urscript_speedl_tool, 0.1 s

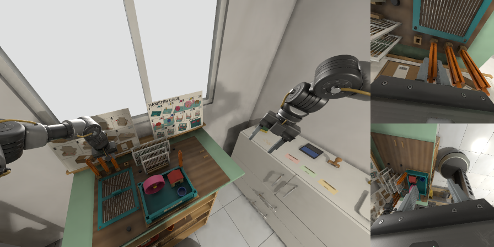R 301 376 342, -31 95 -2, 71 22 -67, 70. L -443 634 463, -10 98 18, -89 0 -46, 18. Base. Camera 1624, 0 63 78, 100 0 0

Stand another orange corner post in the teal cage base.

speedl(in_tool([0.000, 0.000, 0.000, 0.00, 0.00, 0.00]), a=5) # right
rq_move(93) # right
speedl(in_tool([-0.019, -0.003, -0.087, 0.00, 0.00, 0.00]), a=5) # left
rq_move(255) # left
set_base([0.000, 0.000, 0.00])
